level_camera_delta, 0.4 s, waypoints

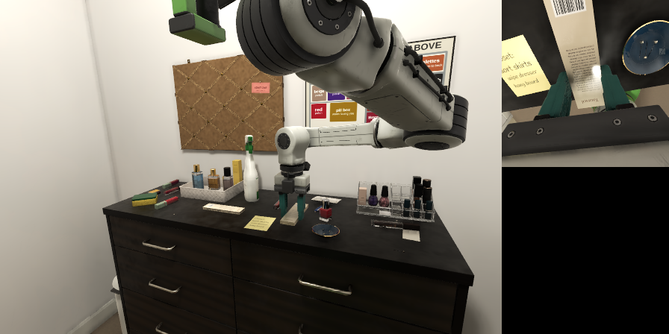R 111 308 715, 0 100 -1, 89 0 -45, 42. Base. Camera 361, -1 22 98, 100 5 0

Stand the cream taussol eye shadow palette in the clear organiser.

R565399544482549516493 B500500500
